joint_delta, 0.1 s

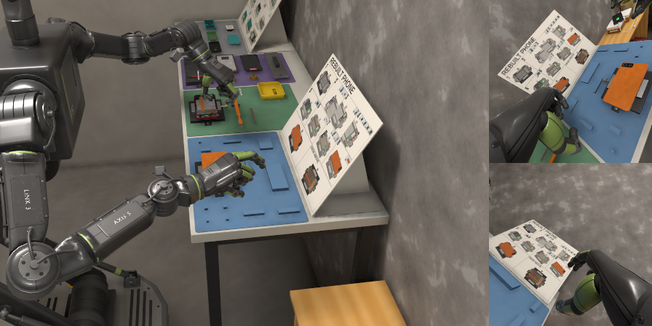R joints 4 57 -22 123 -19 -18 71, 507 -216 144, 74 28 -61, 56 24 79, 70, tips 15 5 124, 24 89 125, 6 89 125, -10 40 66, -22 39 60. L joints 51 48 -42 118 58 -82 24, 473 169 144, 0 0 -100, -87 50 0, 25, tips 16 -19 106, 16 -74 108, 6 -44 74, -10 -40 66, -21 -39 59. Torso joints 390. Base. Camera 372 -1207 868, 10 82 -56, 99 -13 -1

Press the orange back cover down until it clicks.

R463464547481463535506501t500499500i500500500m500500500l501500500 L500500500499500500500501t500500500i500500500m500500499r500500499l500500500 B500500500
